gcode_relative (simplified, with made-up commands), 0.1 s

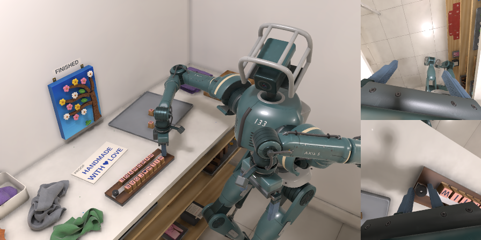R 343 -310 842, 1 0 -100, 43 90 0, 33. L 369 348 1164, 0 0 -100, 0 -100 0, 110. Base. Camera 866 832 1927, -38 -71 -59, -88 48 -1

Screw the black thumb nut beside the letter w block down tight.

T1 G91 G1 X0.0 Y0.0 Z0.0 A0.0 B0.0 C7.0 S14.3
